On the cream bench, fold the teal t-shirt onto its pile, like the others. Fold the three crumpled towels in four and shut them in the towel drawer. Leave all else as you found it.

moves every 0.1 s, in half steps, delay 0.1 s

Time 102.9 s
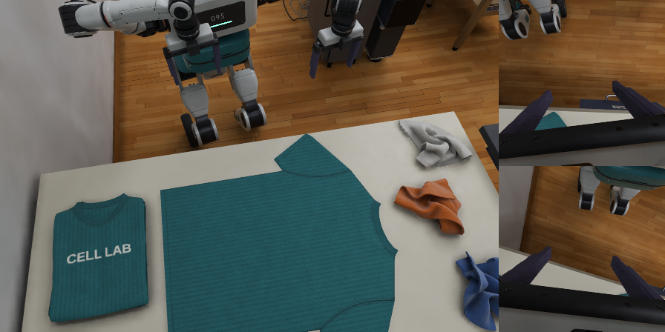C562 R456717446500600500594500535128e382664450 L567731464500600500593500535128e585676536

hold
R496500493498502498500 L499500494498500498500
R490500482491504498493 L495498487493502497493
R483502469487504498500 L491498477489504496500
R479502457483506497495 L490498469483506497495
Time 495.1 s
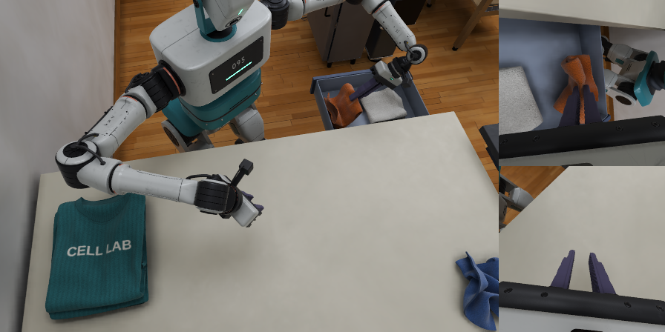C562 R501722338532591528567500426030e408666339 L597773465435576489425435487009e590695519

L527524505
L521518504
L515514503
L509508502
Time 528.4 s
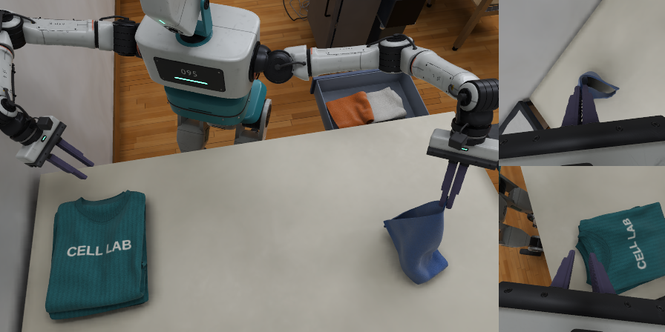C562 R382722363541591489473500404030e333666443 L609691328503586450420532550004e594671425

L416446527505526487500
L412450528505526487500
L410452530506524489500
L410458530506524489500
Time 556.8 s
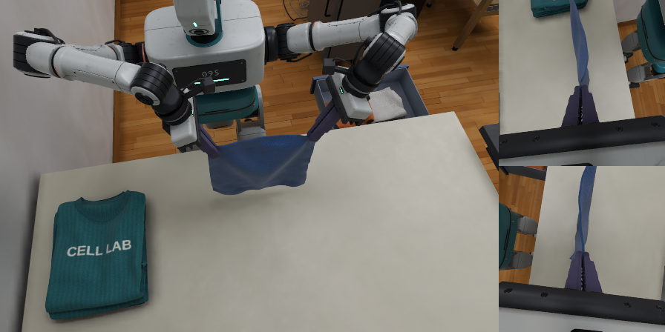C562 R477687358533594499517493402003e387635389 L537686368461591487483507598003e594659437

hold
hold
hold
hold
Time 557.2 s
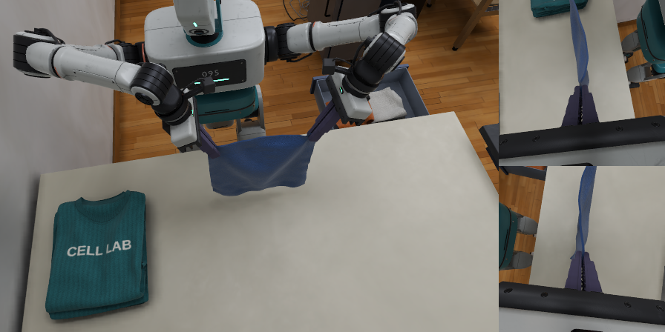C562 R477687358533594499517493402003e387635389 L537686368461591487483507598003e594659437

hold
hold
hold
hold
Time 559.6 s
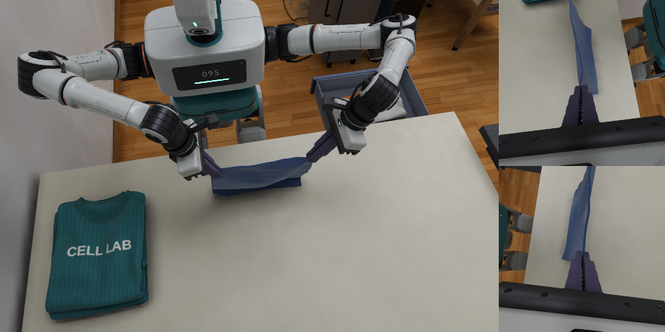C562 R478708351532595505517500401003e389643380 L539707362460591493483500599003e595664433

R505530466500500500500e515516483 L506528468
R505530466e514516481 L505528466e492496481
R505530466e515518483 L505530466e488490480
R505528466e515518483 L505528466e487492478
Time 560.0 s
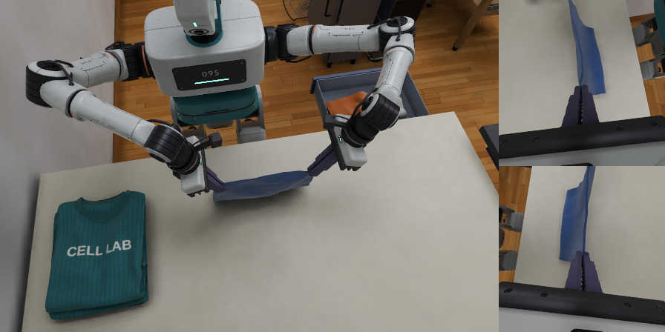C562 R479714344532595505517500401003e392647376 L540713354460591493483500599003e592663428

R505526466e517520482 L507526466e487492478
R507526464e517520484 L507528466e485490477
R507528464e517520484 L507528466
R505528464496500499500e514518487 L507528464496500499500
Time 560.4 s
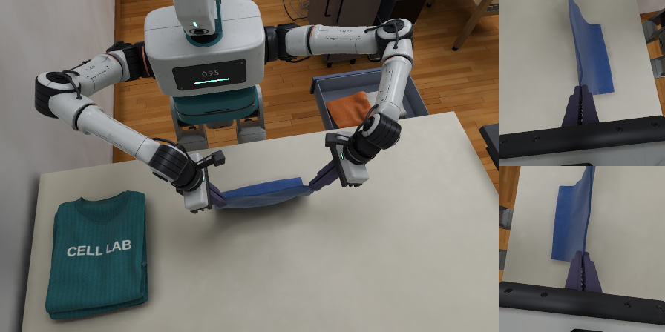C562 R480721336532595505517500401003e396651372 L541720347460591493483500599003e589662423

R505530464494500499500e512516489 L507530464494500499500
R505530464494500499500 L505530464494500499500e490502482
R507530464493500497500 L505530464493500497500e486494482
R507528464493498497500 L507528462493500497500e488500482
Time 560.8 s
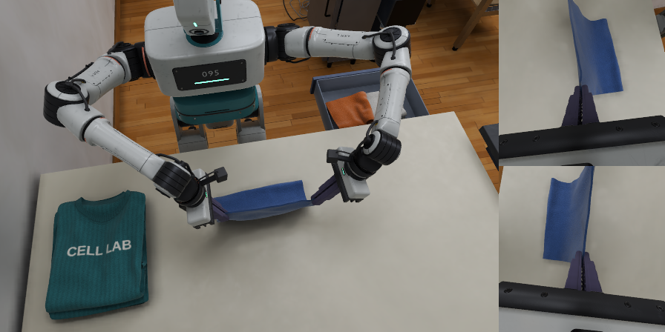C562 R481727328533594502517496401003e398655370 L543726339460591490483504598003e587662418

R507526462494500499500 L507526462494500499500e490508480
R508522460492500500500 L509522462494500499500
R506518460492500500500 L509518462492500500500
R506512460491500498500 L508512458489500498500
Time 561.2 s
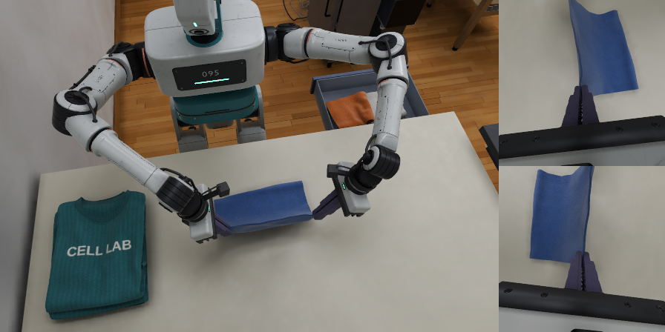C562 R483733318534594497517490402003e402660367 L545732329461591485483509598003e584664413

R508510458489500498500 L508510458489500496500
R507506456487500498500 L507506456487500497500
R508504460487500498500 L506504460489500498500
R505502466489500498500 L505500466492500500500
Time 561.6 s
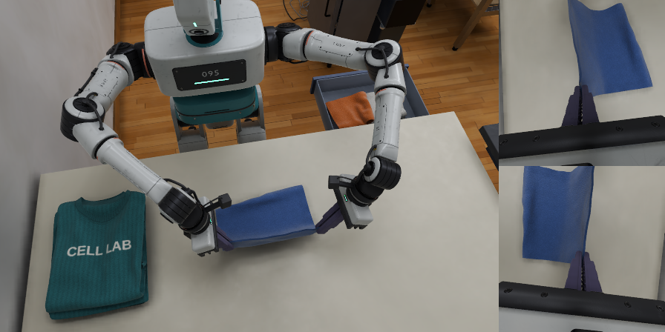C562 R484735310535593490517484403003e405663366 L546734321463590478484517597003e582666409

R503500477494500499500 L503500477492500500500
R502500487496500499500 L502500487
hold
hold
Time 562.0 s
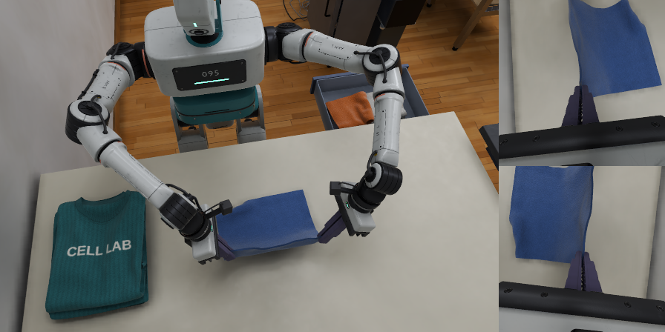C562 R485735306535592486517479404003e406664365 L547734317463589475484521596003e581667408

hold
hold
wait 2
R502500500 L502500500
R503498493496500499500 L503498493496500499500
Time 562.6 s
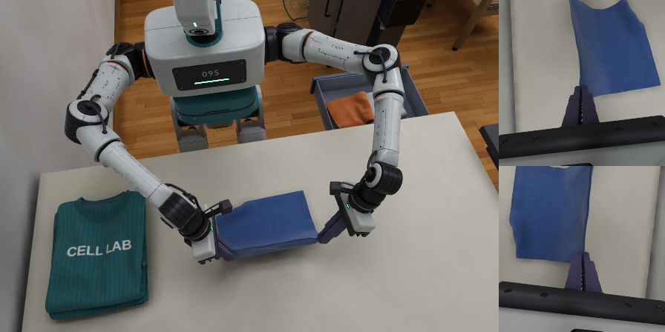C562 R485735306536592486517479404003e406664365 L547734317463589475484521596003e581667408

R503496485492500500500 L503498485491500498500
R503496475487500498500 L503496475487500497500
R505496466483500497500 L505494466483500497500
R507496464481500496500 L507496462481500498500
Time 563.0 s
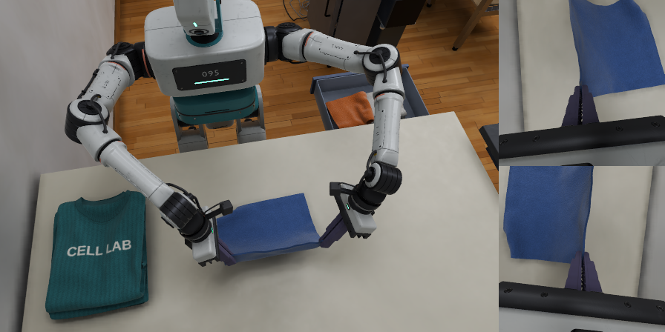C562 R486734301537590478516470406003e406663366 L547733311464587467484529594003e581667408

R507496464481500496500 L509496462481498498500
R507496464483500497500 L507498464481498496500
R507498464483500497500 L507500464481500496500
R507500464483500497500e506498501 L507500464483500497500
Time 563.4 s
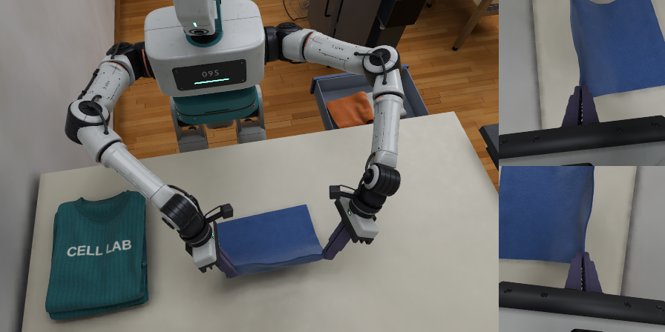C562 R488733293539586466516458411003e406664365 L549733303467583455485543589003e582668408

R505500464483500497500 L507500466483500497500
R505498473487502497500 L505500473487500497500
R502502481491502498500 L502500481492500500500
R502500491494500499500
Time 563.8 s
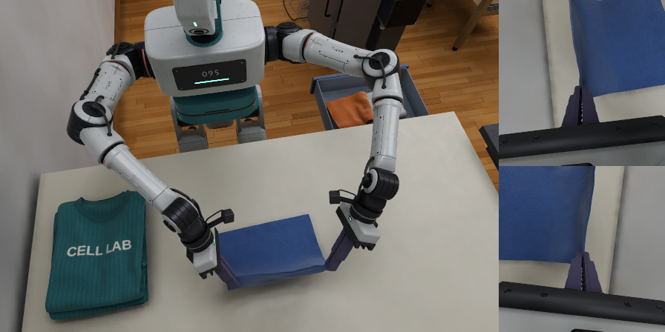C562 R489734286540581458514449415003e408664365 L550733297468579447486551585003e581670407

hold
R498498500 L500498500
hold
hold
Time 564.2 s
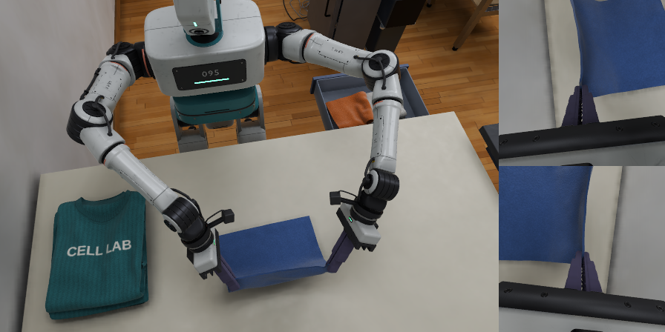C562 R489733286540581457514448416003e407664365 L550733297468578447485551585003e581670407

hold
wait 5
R499502506 L497502507498500498500
R497502513 L495502515
R494502520498500500500 L495504524498498498500
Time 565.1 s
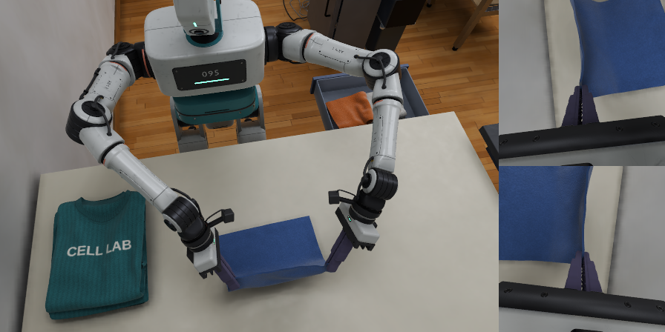C562 R488734288540581457514448416003e406663366 L549733298468578446486552584003e582669408

R491506526 L494506530
R491508528496502503500 L493508534498500498500
R492510530e483486507 L491510535
R492510532e476498503 L491512535500498498500
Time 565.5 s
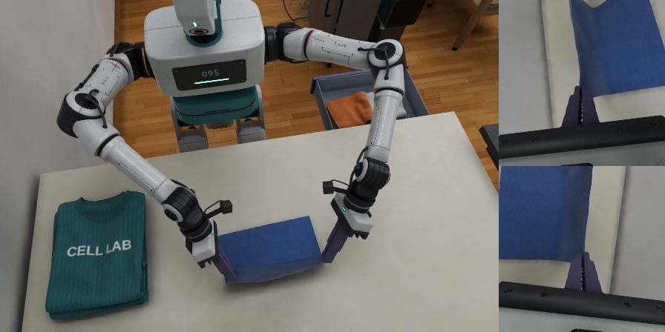C562 R487735294539580455514447417003e403659368 L548735306469578445486553583003e586667414

R489514529498500500500e476500503 L491512535499498496500
R491512528496500501500e478500502 L490514533
R494514530498502502500e480504500 L492516532500500498500
R493518528498502502500e486500501 L492518532
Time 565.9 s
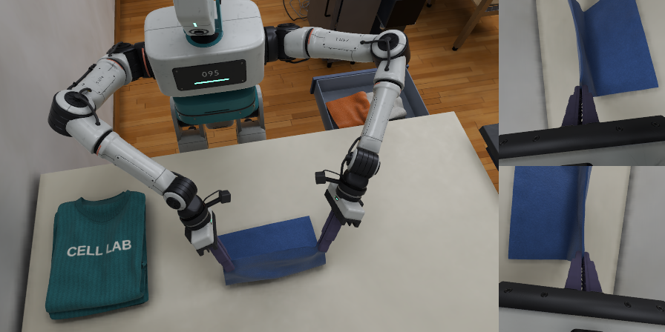C562 R485738301538580454514445417003e398659368 L546738313472578444486554583003e588664419

R491520526e488502500 L490520531498498498500
R493520526e485508499 L492522530
R493524526498502502500e489508498 L492524530500500498500
R493524526 L492526530
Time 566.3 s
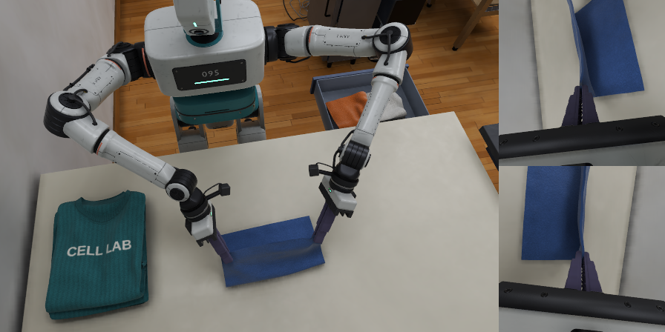C562 R483743306536580452514445418003e395660368 L544743320473578443486555582003e589662422

R493526526e491510498 L491526528500498498500
R493526524498500500500e485520495 L493524526497498496500
R493526524496502501500e489518494 L493526526
R494524522492502502500 L495526526493500497500e495484503
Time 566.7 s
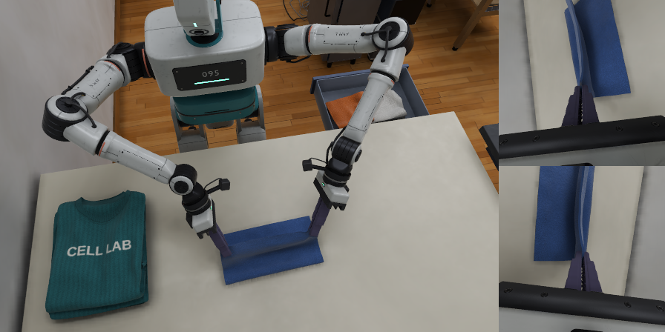C562 R481749312536579451514443419003e393663367 L542748326475577442486556581003e588659424

R494524522490500500500 L495526526491498498500e503498505
R494526522487500498500 L491528526489500498500e524532516
R494526520487502498500 L493528524489500496500e540562525
R494526520490502500500 L494526520487498497500e540572527
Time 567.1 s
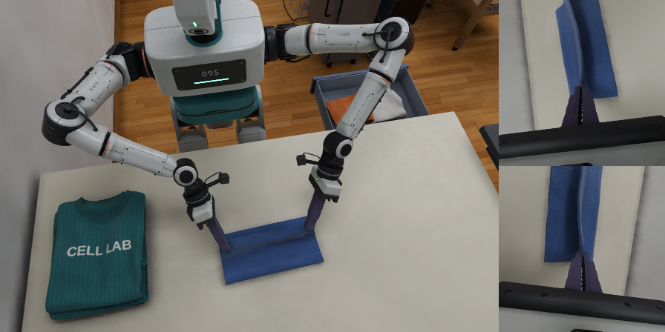C562 R480755317535574443513436424003e392667366 L540755332477573435487564576003e592665427

R496524519490500500500 L496526519487498498500e531564524
R495526517490500500500 L496524519489500498500e525554523
R497524515492502500500 L497522517493500497500e515540513
R496520511 L497520513496500499500e507526507
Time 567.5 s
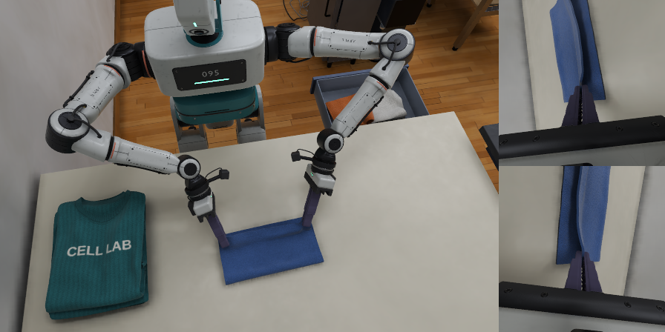C562 R479760321535571438512431428003e391673364 L539760336478569431488568572003e598676431

R498514509498500500500 L498514509496500499500e505520505
R499508504498500500500 L499508506e503512504
R500502502 L500502502e500504500
Le500502500
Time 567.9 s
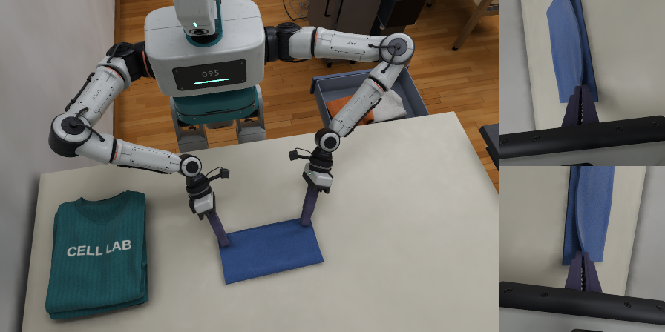C562 R479762322535570438512431429003e392675364 L539762337479568430488570571003e598679432

hold
hold
R498500502 L500500502
R499500504498500498500 L501500504
R499500504 L499500506498500498500e500496502
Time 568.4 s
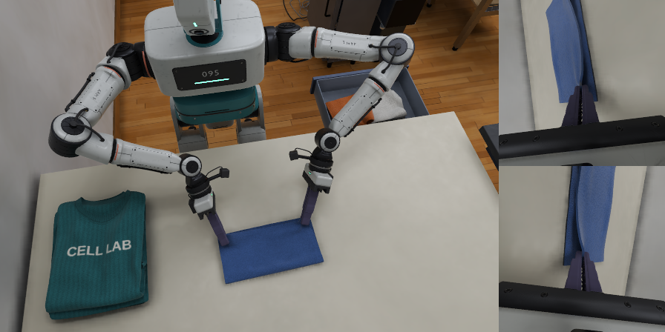C562 R479762322535569437512430429003e391675364 L539762338479568430488570571003e599679432

R499500504498500500500 L499500506e498494498
R497502505498500500500 L499500506
R497502505 L501500504498500500500
R498500502 L500500502
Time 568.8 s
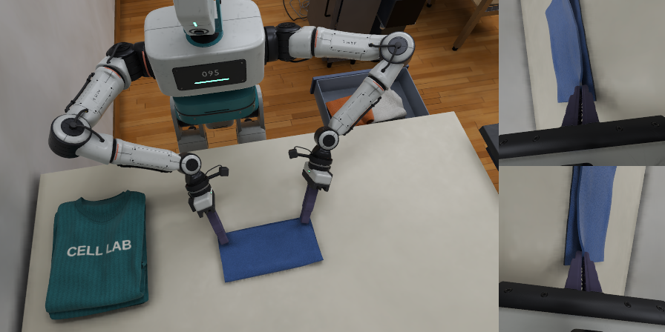C562 R478762323535569437512429430003e391676364 L539762339479567429488571570003e599679433

hold
hold
R501494496500500500521 L502494498500500500521
R503490493 L503490493
R502488491 L502488491
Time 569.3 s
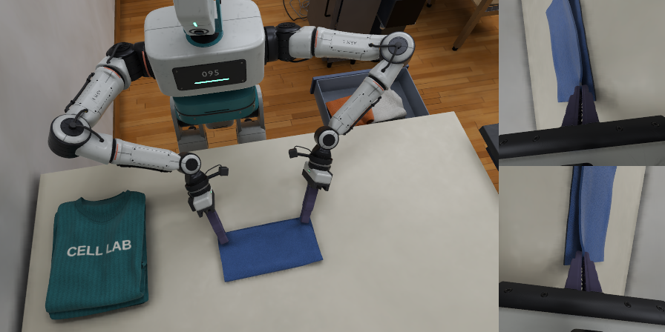C562 R478761323535569437512430430003e391675364 L539761339479567429488571570003e599678433

R500488492 L500490492
hold
L500498500
R500500500
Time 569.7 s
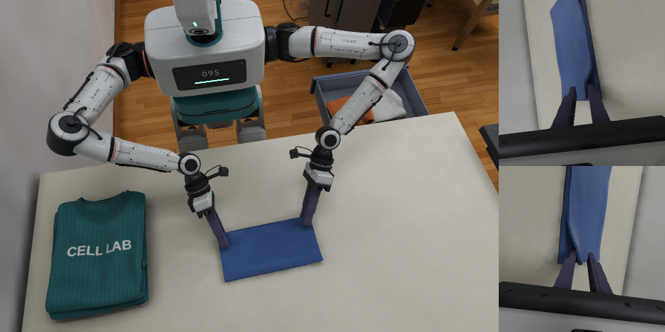C562 R478760322535569437512429430024e390674364 L539760337479567429488571570024e598677432

R500500502 L500500502
R495498515 L499498515502500500500
R490496531502500500500 L500496531
R486490544504500501500e489484506 L500490541504498501500
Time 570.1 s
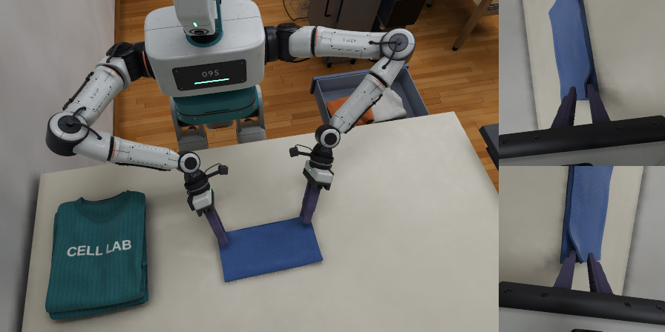C562 R477759325536569437512430430024e389674364 L539759341479567429488570570024e599677435

R481486549509500502500e484474511 L501486545508498500500
R470476545516498501500e464458524 L500476541516498501500
R460464537524496499500e442448536 L499466537522498500500
R453454528528496498500e430450547 L500460529524496497500
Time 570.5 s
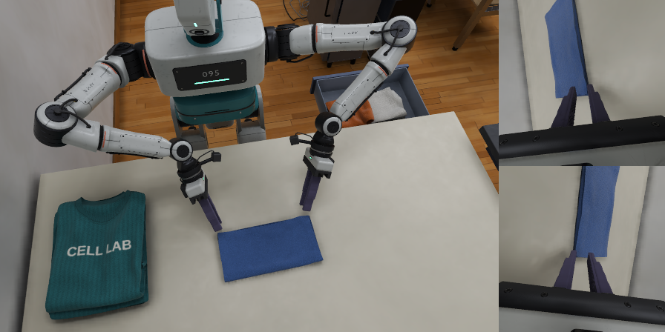C562 R471754335536576446513439422024e381665370 L540754350480575436487562577024e598668441

R449452521529496500500e422470548 L503464524524496497500e460410494
R448454515528496498500e426484548 L502468518518496496500e463424497
R449456510528498498503 L501468514511496496500e472448502
R448456506528498498500 L499472515511496496500e478462502
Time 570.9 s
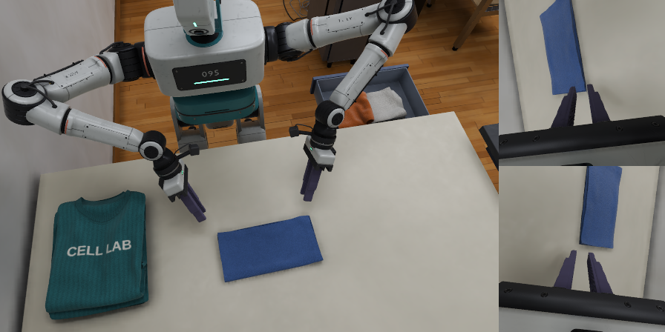C562 R459743338538585464514456411024e365660380 L540746354484583446485552584024e592653441

R448456504528498498500 L500476512511498496500
R445458503528498498500 L500476508509498496500
R445458501526498499500 L500478508509496496500
R443458499526498499500 L500480510511496494500
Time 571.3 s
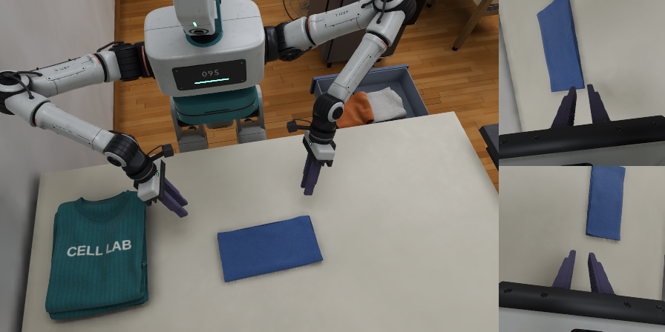C562 R448734339540590483515475404027e355663387 L540741357487587453485545588024e588647442

R440460496528498498500 L500484508511498494500
R442462493526498499500 L501488506509498496500
R447466492522498500503 L501492504508498498500
R458474492518498500500 L501494504506498499500
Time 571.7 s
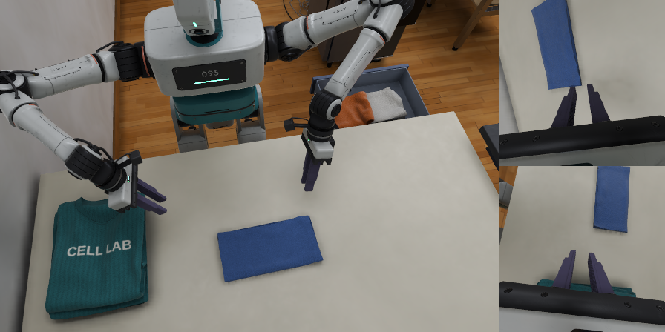C562 R435725338542591501517493402027e352666389 L540738358491591459484540591024e586644441

R468482492515500501500 L500496502505498497500
R483490495
R496498499502500502500
hold
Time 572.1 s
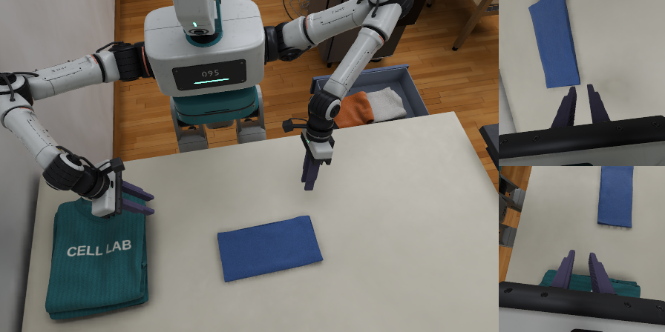C562 R431722337542591507517500401030e353666389 L540737358493592461484538591024e584643440

hold
hold
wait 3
L506498499500496502500
L511496496499492504500
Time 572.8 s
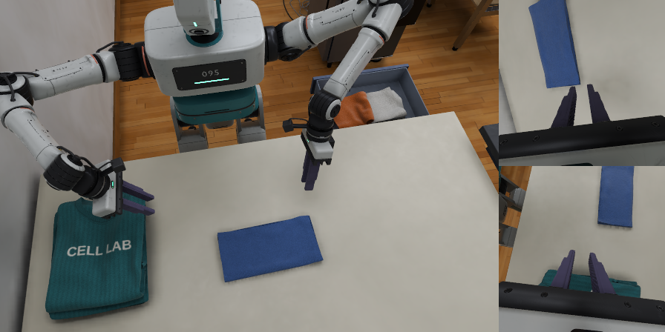C562 R431722337542591507517500401030e353666389 L540737358493592461484538591024e585643440

L519494494497488507500
L525492493496486509500
L529490492496482511500
L535490491497478513500
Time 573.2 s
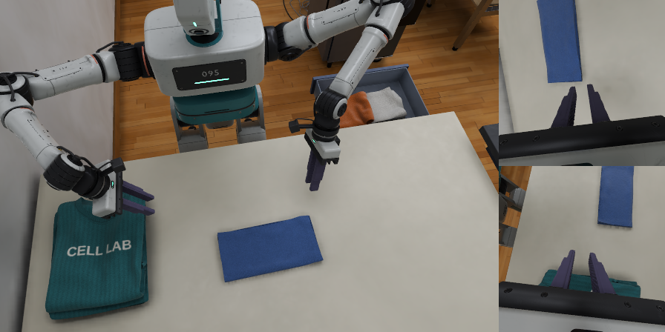C562 R431722337542591507517500401030e353666389 L545736357491590458473538588024e588647445

L539490490495476517500
L543494491496472519500
L545496491496470521500
L545498493497468523500
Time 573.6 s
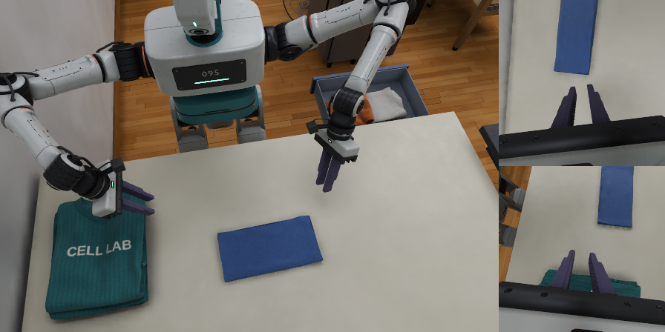C562 R431722337542591507517500401030e353666389 L554734355488588453451535580024e594654452

L545502493495466527500
L542508494496466531500
L538514494499466535500
L531520494499466537500
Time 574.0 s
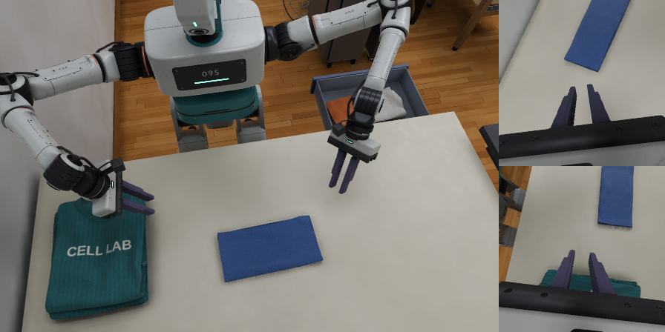C562 R431722337542591507517500401030e353666389 L564735353479582447423520560024e600667460

L523526491500466539500e519580525
L510534490502468542500e518592517
L497540486503470546500e512596508
L485536478506472548500e508596498
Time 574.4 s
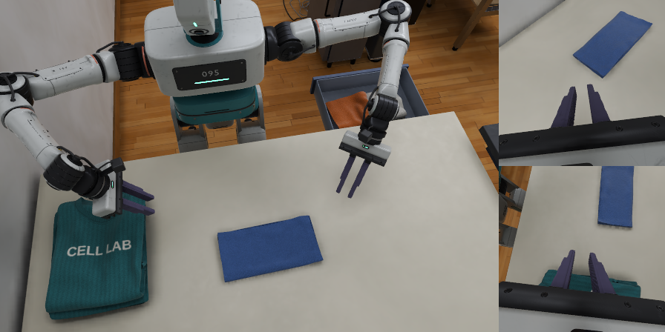C562 R431722337542591507517500401030e353666389 L567741352469575442409495542024e603686464

L476526470506476548500e501588485
Re502498502 L464516464507480545500e495582476
L451508459509484545500e492578461
L434504454511490545500e488572449
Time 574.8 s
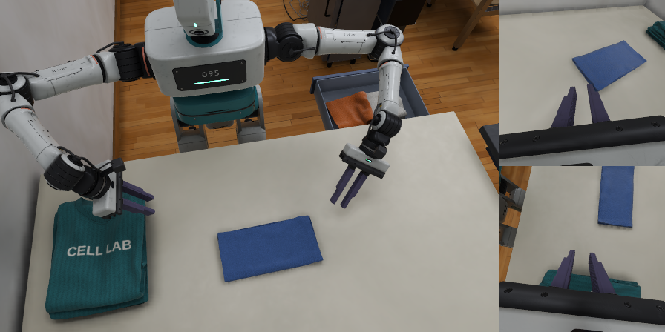C562 R431722337542591507517500401030e353665389 L560746345453564439412459525024e603706459

L414500450513496542500e483566436
L398494449514500540500e479554425
L381494459517506535500e475542417
L366496472522514530500e470530410
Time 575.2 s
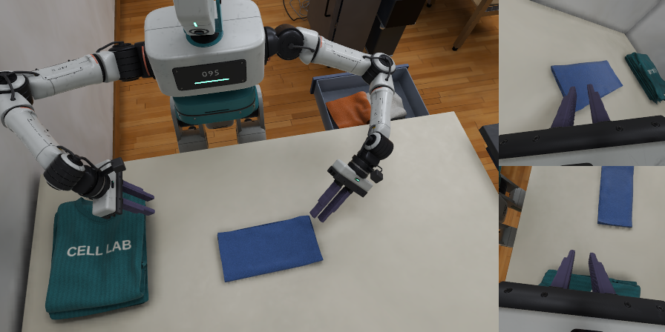C562 R431722337541591507517500401030e353665389 L540746334436553445429431517024e598718442

L354494483523518524500e466514405
L351492491524520518500e464500403
L356492503524522509500e460486402
L363492509525524501500e453472401
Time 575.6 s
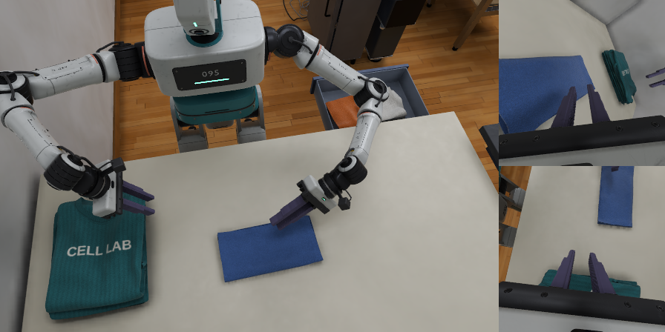C562 R431723337541591507517500401030e353665389 L507745331420550465444418511024e589719420

L373492518524524495500e450460406
L386498523522522487500e448450413
L401502526521518482500e443440418
L417506525518514476500e443428428
